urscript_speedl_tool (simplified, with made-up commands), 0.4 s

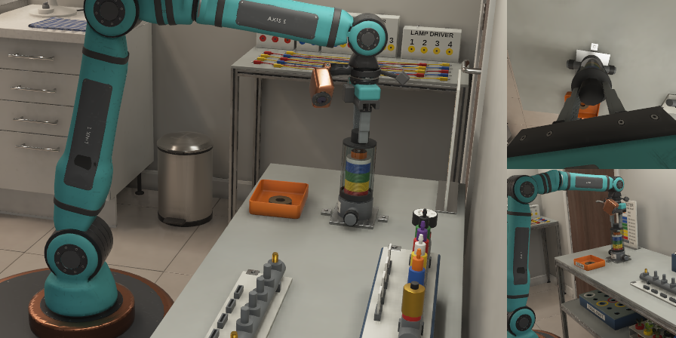R 253 566 1803, 0 100 0, 13 0 -99, 41. Camera 767, 1 34 94, 100 -2 0

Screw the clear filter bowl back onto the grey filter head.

speedl(in_tool([0.000, 0.000, 0.001, 0.00, 0.00, 0.01]), a=5)
rq_move(134)
